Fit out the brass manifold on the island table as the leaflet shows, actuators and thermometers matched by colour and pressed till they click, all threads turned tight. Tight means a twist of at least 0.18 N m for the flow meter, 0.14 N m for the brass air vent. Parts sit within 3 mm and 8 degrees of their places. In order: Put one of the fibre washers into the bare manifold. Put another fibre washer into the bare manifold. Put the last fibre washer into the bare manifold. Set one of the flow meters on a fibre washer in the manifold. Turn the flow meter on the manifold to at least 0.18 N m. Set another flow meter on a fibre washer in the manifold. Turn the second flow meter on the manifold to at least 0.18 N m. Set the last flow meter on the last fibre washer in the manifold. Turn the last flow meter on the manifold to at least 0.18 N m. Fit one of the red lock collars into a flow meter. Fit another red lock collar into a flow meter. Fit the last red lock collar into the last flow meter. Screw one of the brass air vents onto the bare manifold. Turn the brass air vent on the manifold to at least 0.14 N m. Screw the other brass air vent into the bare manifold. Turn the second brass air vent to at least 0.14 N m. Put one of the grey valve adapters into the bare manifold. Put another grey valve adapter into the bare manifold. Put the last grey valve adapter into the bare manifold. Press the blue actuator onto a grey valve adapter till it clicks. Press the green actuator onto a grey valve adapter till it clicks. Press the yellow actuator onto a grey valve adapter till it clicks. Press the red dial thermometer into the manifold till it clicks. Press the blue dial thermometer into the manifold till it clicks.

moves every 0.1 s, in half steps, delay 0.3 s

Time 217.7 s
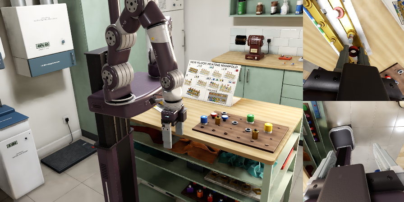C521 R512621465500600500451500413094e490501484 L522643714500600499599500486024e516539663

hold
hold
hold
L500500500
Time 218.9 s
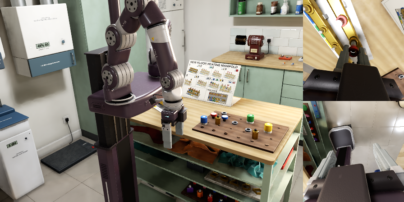C521 R512621465499600500451500413094e490501484 L522646715500600500599500487024e515542664

L499512498
L499516498
L499520498
L501500502
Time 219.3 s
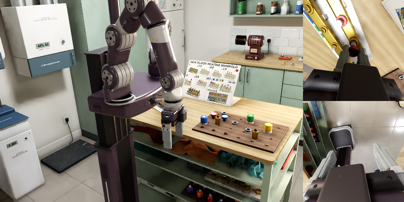C521 R512621465500600500451500413094e490501484 L522646715500600500599500487024e515542664

L501488502
hold
hold
hold
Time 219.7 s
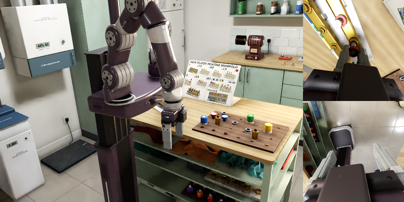C521 R512621465499600500451500413094e490501484 L522647715500600499599500487024e516543664

hold
hold
L499502498
L499504498
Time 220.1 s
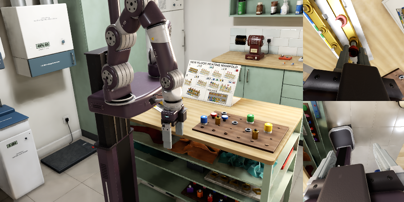C521 R512621465500600500451500413094e490501484 L522646715500600500599500487024e516542664

hold
hold
hold
L500500500
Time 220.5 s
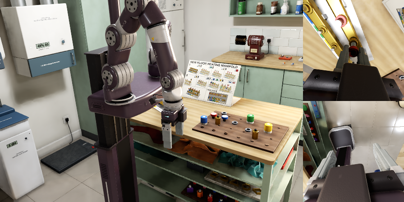C521 R512621465499600500451500413094e490501484 L522647715500600500599500487024e516543664

L500506500
L500508500
L500510500
L500510500
L500510500
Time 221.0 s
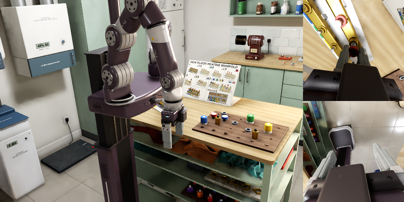C521 R512621465500600500451500413094e490501484 L522648715500600500599500487024e516544664

L500510500
L500510500
L500510500
L500510500
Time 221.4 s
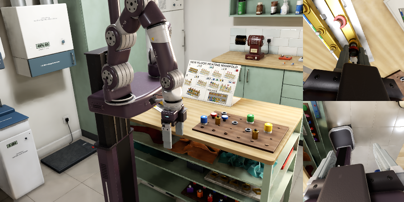C521 R512621465500600500451500413094e490501484 L522651715500600500599500487024e516545665

L500510500
L500510500
L500510500
L500510500
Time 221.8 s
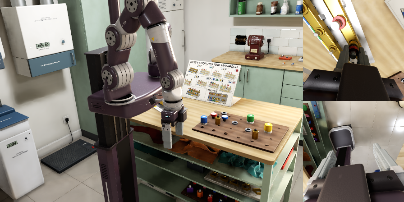C521 R512621465500600500451500413094e490501484 L522653715500600500599500487024e516547665

L500510500
L500510500
L500508500
L500504500
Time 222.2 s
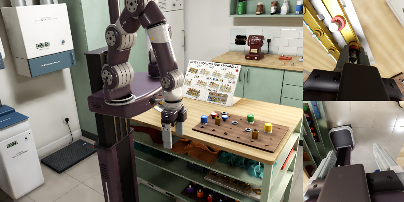C521 R512621465500600500451500413094e490501484 L522656715500600500599500487024e516549666

hold
hold
L500500500500498500514
L500498500
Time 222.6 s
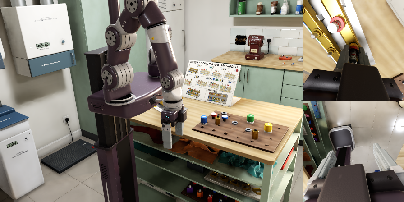C521 R512621465500600500451500413094e490501484 L522656715500600500599500487024e516550666

hold
L498496497
hold
hold
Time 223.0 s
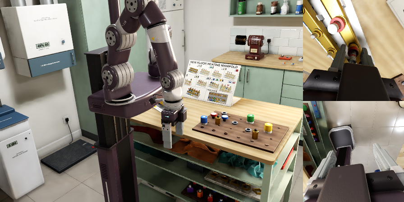C521 R512621465499600500451500413094e490501484 L522656715500600500599500487038e516550666

hold
hold
hold
hold
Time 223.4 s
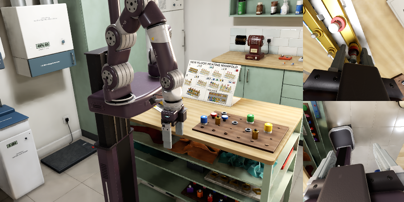C521 R512621465500600500451500413094e490501484 L522656715500600500599500487038e516549666

L500496496
hold
hold
hold
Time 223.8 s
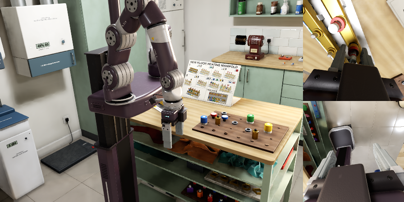C521 R512621465500600500451500413094e490501484 L522656715500600500599500487038e516549666

L502480492
L505462481500498500500
L514458451500488500500
L525464419499480498506
L530472401499474498500
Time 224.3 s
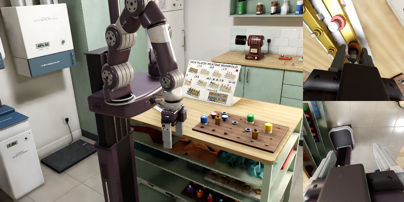C521 R512621465499600500451500413094e490501484 L523652713500600500599500488038e516545664

L534480396498470501500
L541490399497466499500
L546498403499466498500
L548504407499464498500
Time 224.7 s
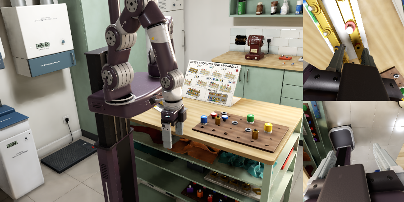C521 R512621465500600500451500413094e490501484 L528646697500600501600500503044e520531655

L550506410497464499500
L552510413497464499500
L554514417499464498500
L555516421499464498500
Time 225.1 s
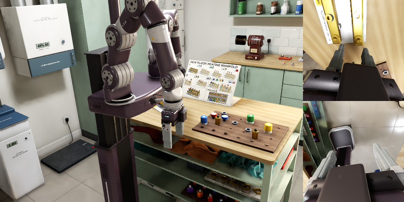C521 R512621465499600500451500413094e490501484 L538646677500600501596500529044e528526646

L557516425498464497500
L557518425498464497500
L560520425499464498500
L560522423499464498500
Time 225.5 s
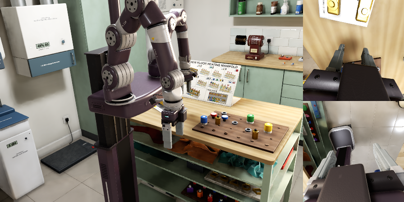C521 R512621465499600500451500413094e490501484 L549649660499600501584500554044e538526639

L562522422499464498500
L563522419499462498500
L564522418498464497500
L565524415498466497500
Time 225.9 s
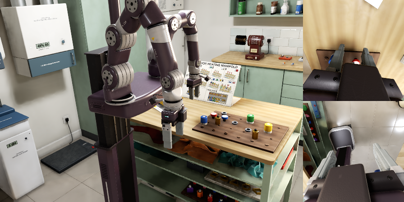C521 R512621465499600500451500413094e490501484 L563655642499600501564500576044e550530630

L566524417499468498500
L564528418497470499500
L562530422498474497500
L546532438498480497500
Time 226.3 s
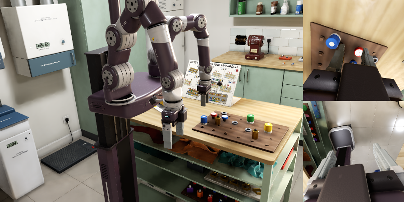C521 R512621465499600500451500413094e490501484 L576659627499600501545500589044e562535617

L530528460499488498500
L512516481
L503504493
hold
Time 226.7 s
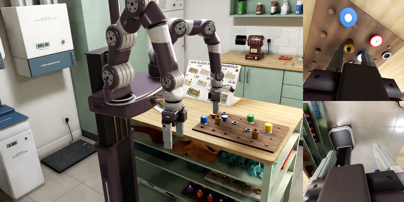C521 R512621465499600500452500413094e490501484 L587666613499600501529500596044e569542607

L497500499499500498500
hold
hold
hold
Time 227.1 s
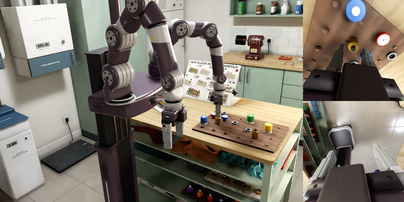C521 R512621465499600500451500413094e490501484 L588667611500600500529500596044e570543607

hold
L498496501
L498498504
hold
hold
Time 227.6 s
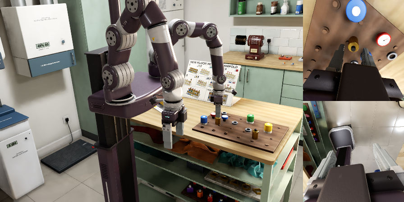C521 R512621465499600500451500413094e490501484 L588668611500600500528500596044e570543607

hold
L499508498
L498520497
L498528497
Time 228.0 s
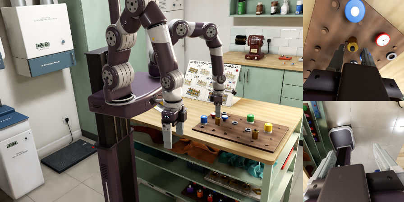C521 R512621465499600500451500413094e490501484 L588668612500600500528500596044e570543607

L497532499
L498530501
L496524500
L497516499
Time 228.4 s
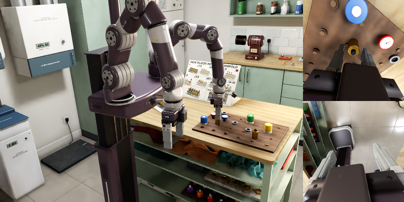C521 R512621465499600500451500413094e490501484 L588675611500600500528500596044e571549607

L497508499
L500502500
hold
hold
